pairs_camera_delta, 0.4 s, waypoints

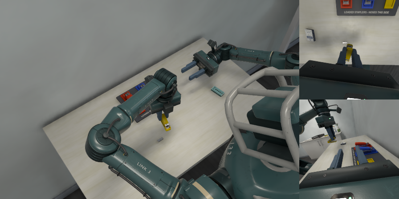R 159 -107 1300, -81 48 -33, -58 -66 47, 39. L 49 60 1171, 0 59 81, 91 -33 24, 17. Base. Camera 1124, -1 -58 -81

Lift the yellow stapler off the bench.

R: position x=+0 y=+0 z=+0 | L: position x=+5 y=-48 z=+24 rotation rx=+0.1 ry=+16.1 rz=+22.3 grip=-3 | base forward=+0 left=+0 turn_left=+0.0
